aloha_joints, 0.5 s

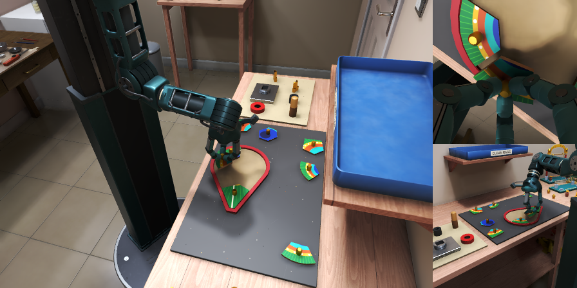R joints -17 -6 96 42 -111 79, 246 129 71, -17 0 -99, 62 -78 -10, 9, tips 0 -12 152, 12 7 151, -10 6 152. Torso joints 836. Base. Camera 763 -339 723, -57 49 -66, 69 72 -6
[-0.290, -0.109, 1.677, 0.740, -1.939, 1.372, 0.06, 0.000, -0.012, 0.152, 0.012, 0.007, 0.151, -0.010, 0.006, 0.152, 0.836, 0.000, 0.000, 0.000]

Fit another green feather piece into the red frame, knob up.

[-0.310, -0.064, 1.557, 0.725, -1.905, 1.416, 0.00, 0.000, -0.001, 0.146, -0.002, -0.002, 0.143, 0.005, -0.002, 0.143, 0.836, 0.000, 0.000, 0.000]
